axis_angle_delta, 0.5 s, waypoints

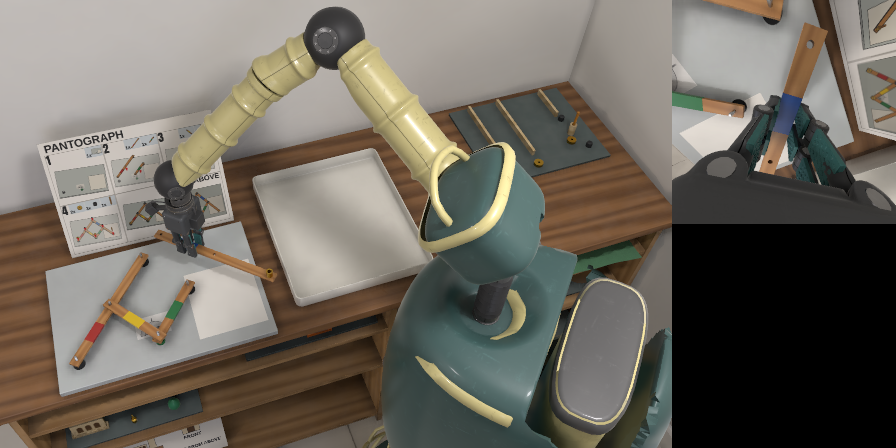R 776 -150 96, 0 0 -100, 3 -100 0, 21. Base. Camera 13 668 1497, 26 -57 -78, -90 -43 1

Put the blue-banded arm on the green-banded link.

position: 2.9 3.7 -1.4; rotation: 0.01 -0.03 -1.00 8.4; gripper: 1.0
base: 0.0 0.0 0.1
